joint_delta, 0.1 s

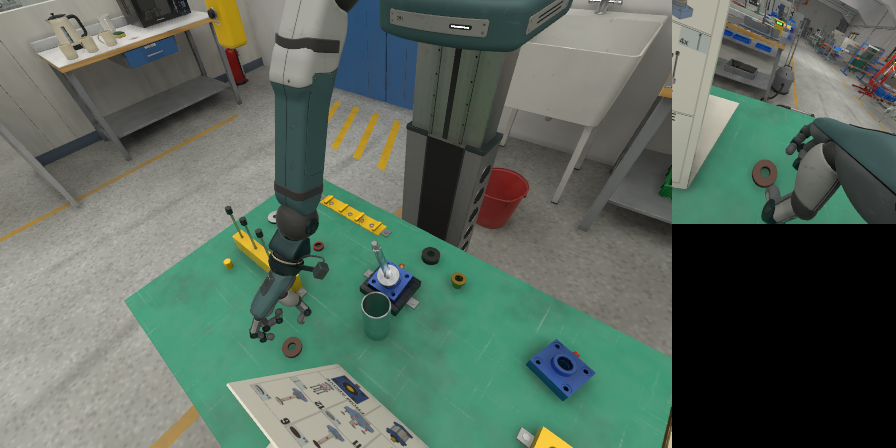R joints -6 88 73 -17 31, 665 98 48, 2 31 -95, 95 -30 -8, 33, tips 16 14 112, 16 79 112, 6 43 73. Torso joints 937. Base. Camera 751 415 645, -43 -54 -72, -70 70 -11

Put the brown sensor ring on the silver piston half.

R507524518403571497t500504499i500497499m500500498
